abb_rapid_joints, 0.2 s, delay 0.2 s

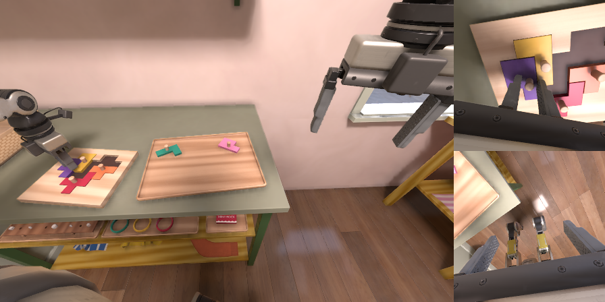R joints 119 32 -92 101 -63 98 -109, 391 -99 1093, 0 0 -100, 0 -100 0, 110. L joints 55 94 -70 78 96 -76 -24, 313 618 855, 0 0 -100, -13 -99 0, 27. Torso joints 371. Base. Camera 119 26 1250, 70 23 -68, 31 -95 0
T_ROB_R: MoveAbsJ [119.1,31.7,-92.0,101.0,-63.0,98.1,-109.1], vmax, fine, tool0;
T_ROB_R: g_MoveTo 110.0;
T_ROB_L: MoveAbsJ [54.9,94.3,-70.2,78.1,95.9,-75.8,-23.7], vmax, fine, tool0;
T_ROB_L: g_MoveTo 26.6;
Set_torso [371.0];
Set_base [0.0,0.0,0.0];

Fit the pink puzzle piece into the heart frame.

T_ROB_L: MoveAbsJ [55.5,94.8,-69.2,78.6,95.6,-77.3,-23.5], vmax, fine, tool0;
T_ROB_L: g_MoveTo 26.7;
